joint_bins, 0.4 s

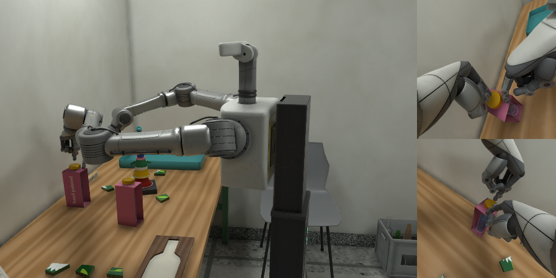R joints 86 49 -89 78 -80 38 -154, 708 -50 950, -15 25 -96, 92 40 -4, 0, tips 27 85 102, 31 118 131, 5 44 70, -11 40 64. L joints 80 32 -65 77 67 -61 28, 798 3 994, 0 0 -100, -82 58 0, 0, tips 23 -49 87, 18 -53 135, 7 -47 84, -11 -43 75. Torso joints 683. Base. Camera -230 1355 1494, 29 -92 -26, -95 -30 -1

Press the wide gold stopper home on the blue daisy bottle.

128 128 128 128 128 128 128 0 128 128 128 128 127 129 128 128 128 128 128 128 110 139 134 150 104 153 143 0 128 128 128 128 128 128 128 128 126 128 128 128 128 128 128 128
